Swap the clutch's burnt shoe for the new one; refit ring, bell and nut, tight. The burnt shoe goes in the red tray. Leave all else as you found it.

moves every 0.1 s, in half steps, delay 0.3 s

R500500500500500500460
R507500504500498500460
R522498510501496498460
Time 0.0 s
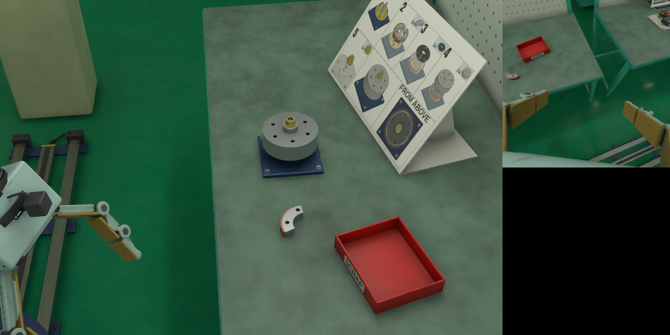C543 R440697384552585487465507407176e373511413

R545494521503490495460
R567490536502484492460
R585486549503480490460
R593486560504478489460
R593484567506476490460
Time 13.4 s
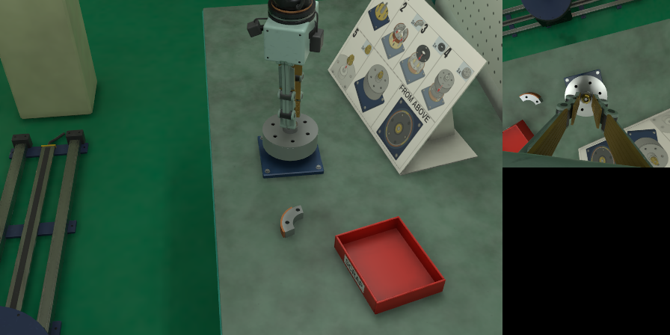C543 R514721525501600500544500590031e432553502

R500500500500582500500
R501500498500582500500
R499500502500582500500
R500500500500584500500
R500500500500580500500
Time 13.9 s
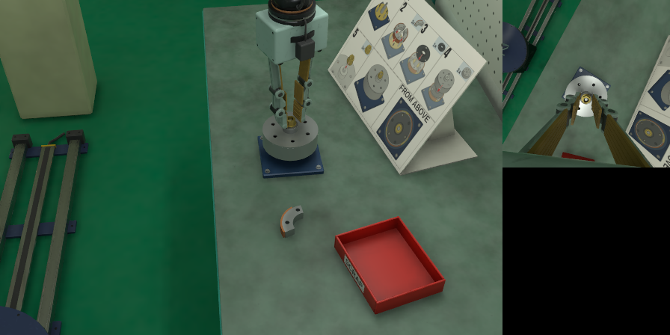C543 R514721524500600500594500533031e432553502

R500500500500568500500
R500500500500554500500
R500500500500530500500
hold
hold
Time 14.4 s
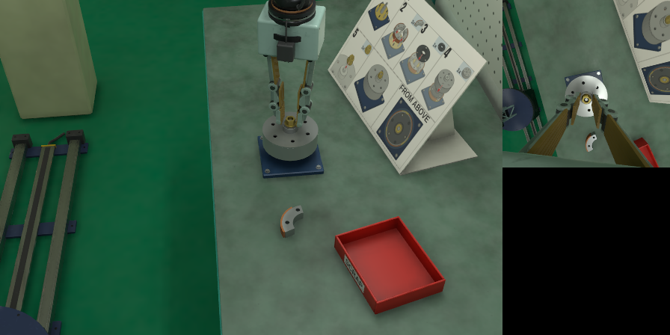C543 R514721524500600500595500469031e432553502

R500500500500500500469
hold
hold
hold
R500500500502494501500
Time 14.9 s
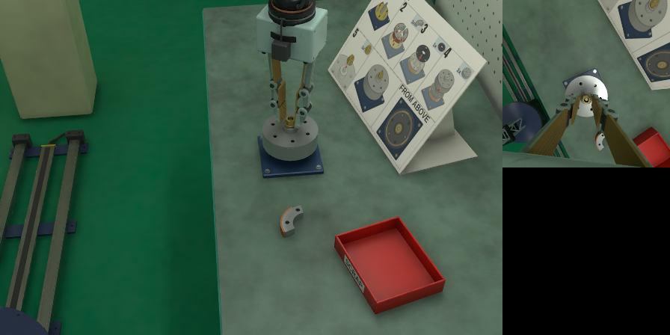C543 R514721524500600500590500456023e432554502

R500500500500474500500
R500500500500452500500
R500500500500434500500
R500500500500424500500
R500500500500418500500
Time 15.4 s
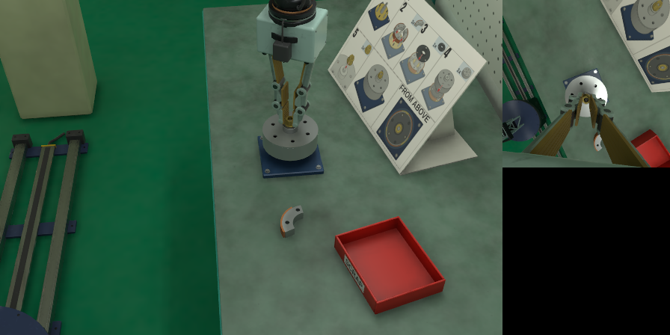C543 R514721524500600500593500463018e432554502

R500500500500416500500
R500500500500416500500
R500500500500418500500
R500500500500418500500
R500500500500418500500
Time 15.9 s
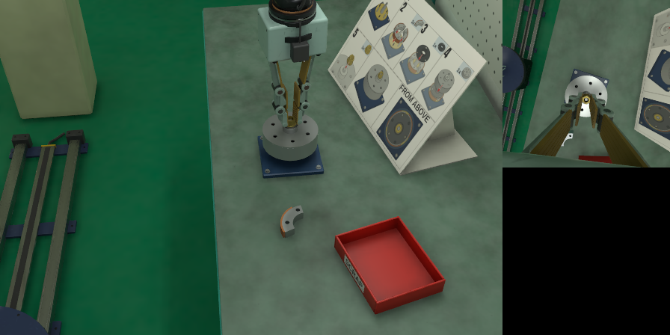C543 R514721524500600500592500539018e432554502

R500500500500416500500
R500500500500418500500
R500500500500418500500
R500500500501418498500
R500500500501416498500
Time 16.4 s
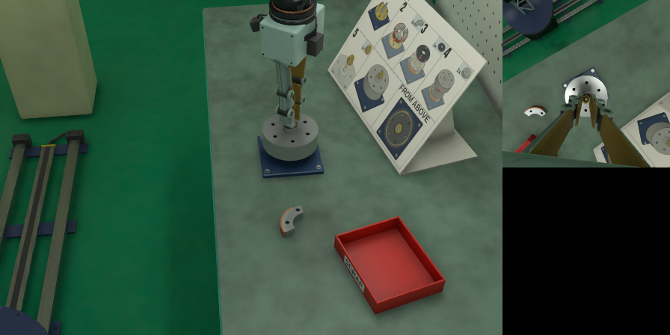C543 R514721524500600500538500592018e432554502

R500500500500416500500
R500500500498416499500
R500500500498418499500
R499500502500418500500
R499500502500416500500
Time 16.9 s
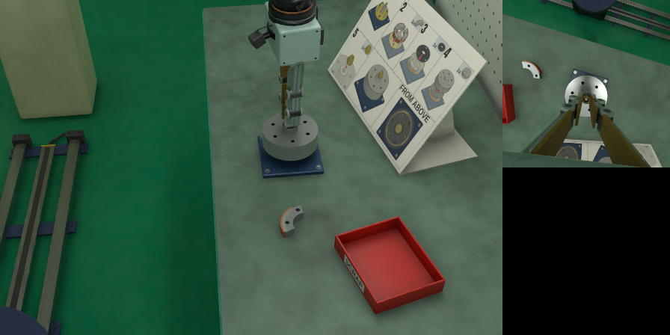C543 R514721524500600500463499593018e432554501

R500500500500416500500
R500500500500418500500
R500500500500418500500
R499500502500416500500
R499500502500418500500
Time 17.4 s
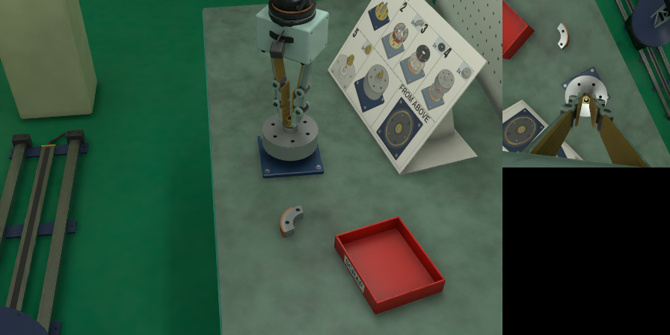C543 R514721524500600500409500541018e432554501

R499500502500418500500
R500500500500418500500
R499500502500416500500
R499500502501416498500
R499500502501418498500
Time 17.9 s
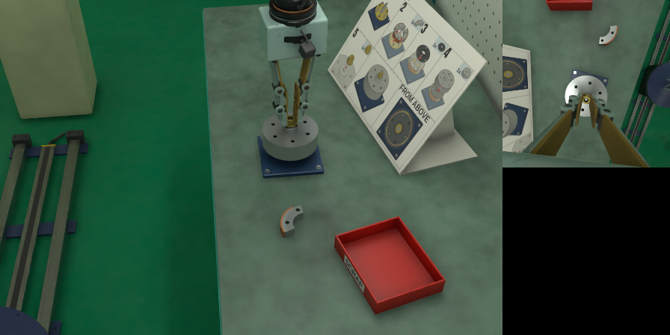C543 R514720524500600500404500473018e432554502

R500500500500418500500
R499500502500418500500
R499500502500418500500
R499500502500428500500
R500500500500442500500
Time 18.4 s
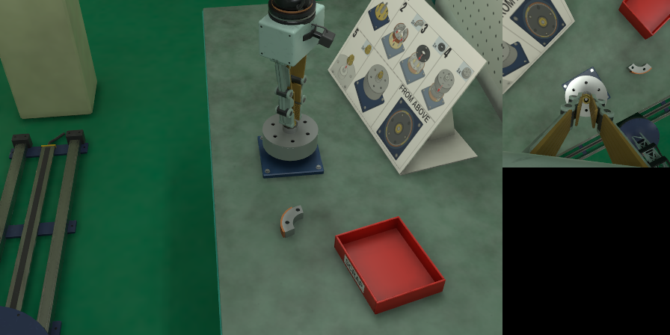C543 R514720524500600500457500410018e432553502

R500500500500466500500
hold
R499500502500498500500
hold
hold
